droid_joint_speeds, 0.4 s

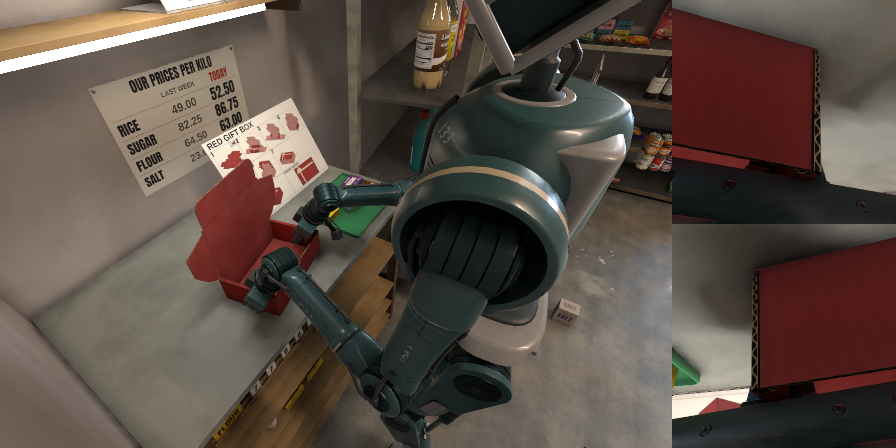R joints 24 9 -45 92 3 -79 39, 506 -45 28, 52 4 -85, -11 99 -2, 9. L joints 6 9 -16 104 -1 -80 25, 483 194 24, 50 5 -86, -12 99 -1, 14. Torso joints 479. Base. Camera 51 514 698, 37 -65 -66, -89 -46 -5

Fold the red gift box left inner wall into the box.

[0.00, 0.00, 0.00, -0.01, 0.00, 0.01, 0.00, 0.73, 0.01, 0.00, -0.01, -0.01, -0.01, -0.01, 0.00, 0.73, 0.000, 0.000, 0.000, 0.000]
